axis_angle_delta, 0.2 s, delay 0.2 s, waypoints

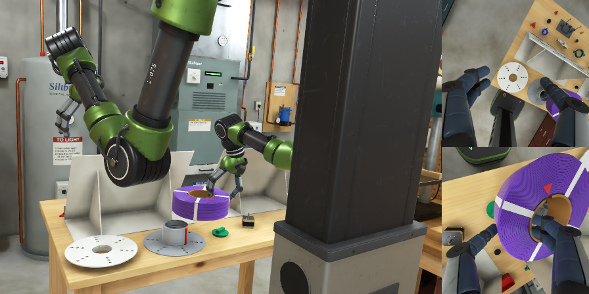R 509 -140 1003, 7 35 -93, 17 92 36, 50, tips 0 -36 144, 12 31 147, -12 31 147. L 558 298 1230, 33 5 -94, 39 -91 9, 84, tips 0 51 146, 12 -50 147, -12 -50 147. Base. Camera -481 509 1379, 83 -53 -17, -53 -85 7

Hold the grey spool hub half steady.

right position: 2.4 8.5 -0.5; rotation: 0.01 -0.03 1.00 22.7; gripper: 3.5; thumb: 0.0 2.6 -0.7; index: 0.0 -2.3 -0.8; middle: 0.0 -2.2 -0.7
left rotation: 0.49 0.04 -0.87 0.7; gripper: 8.4; thumb: 0.0 0.1 0.0; index: 0.0 0.0 0.0; middle: 0.0 0.0 0.0
base: 0.0 0.0 0.0
